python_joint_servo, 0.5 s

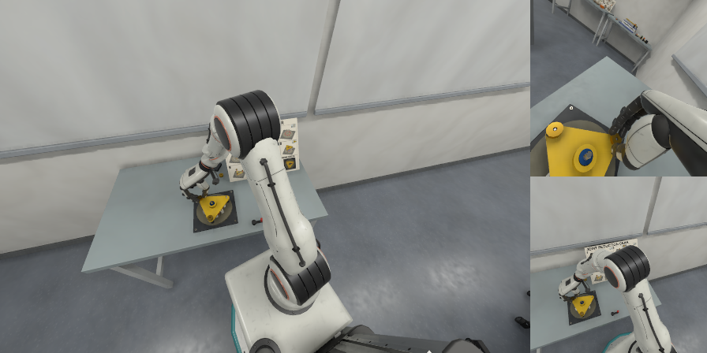R joints -5 30 110 -110 -49 80, 577 183 73, -1 1 -100, 28 96 0, 12, tips 14 48 175, 34 78 178, 9 84 177, -14 61 80, -31 59 72. Torso joints 542. Camera 10 121 804, 56 -30 -77, -47 -88 0
arm.servo_j([-0.094, 0.517, 1.918, -1.911, -0.852, 1.390])
arm.gripper.move(0.012)
arm.move_thumb(0.014, 0.048, 0.175)
arm.move_index(0.034, 0.078, 0.178)
arm.move_middle(0.009, 0.084, 0.177)
arm.move_ring(-0.014, 0.061, 0.080)
arm.move_little(-0.031, 0.059, 0.072)
torso.move(0.542)

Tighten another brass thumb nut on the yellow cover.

arm.servo_j([-0.162, 0.396, 2.114, -1.678, -0.431, 1.395])
arm.gripper.move(0.000)
arm.move_thumb(0.035, 0.078, 0.164)
arm.move_index(0.030, 0.064, 0.172)
arm.move_middle(0.008, 0.068, 0.170)
arm.move_ring(-0.015, 0.061, 0.080)
arm.move_little(-0.030, 0.058, 0.073)
